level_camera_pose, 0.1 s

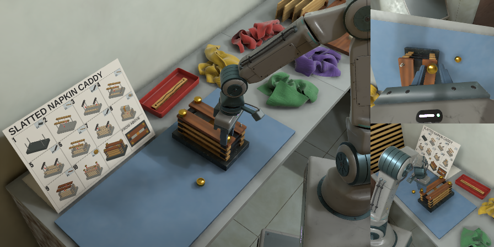R 125 948 832, -1 100 -1, -49 -1 -87, 35. Base. Camera 1091, 0 73 68, 100 0 0
R531737458499600499451499413035 B500500500

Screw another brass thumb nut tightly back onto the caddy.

R531737458499600500436499423001
